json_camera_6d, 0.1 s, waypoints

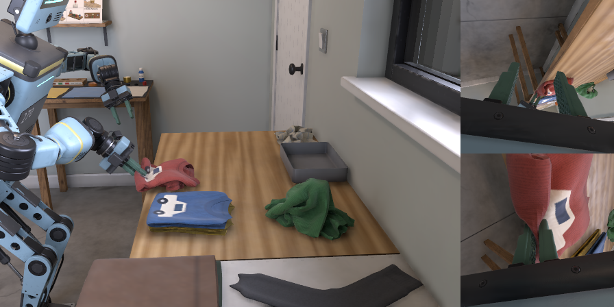R -284 66 1421, 72 63 29, 69 -68 -23, 7. L -421 -140 1779, 37 90 -24, 91 -40 -10, 49. Base. Camera 602, 0 -93 -36
{"right": {"position": [-0.284, 0.066, 1.421], "rotation": [-0.053, -0.365, 0.929, 0.695, -0.682, -0.228], "gripper": 0.007}, "left": {"position": [-0.421, -0.140, 1.779], "rotation": [0.184, 0.186, 0.965, 0.910, -0.404, -0.095], "gripper": 0.049}, "base": [0.000, 0.000, 0.000]}

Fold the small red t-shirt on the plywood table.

{"right": {"position": [-0.284, 0.070, 1.423], "rotation": [-0.053, -0.365, 0.930, 0.695, -0.682, -0.228], "gripper": 0.011}, "left": {"position": [-0.421, -0.141, 1.779], "rotation": [0.184, 0.186, 0.965, 0.910, -0.404, -0.095], "gripper": 0.049}, "base": [0.000, 0.000, 0.000]}
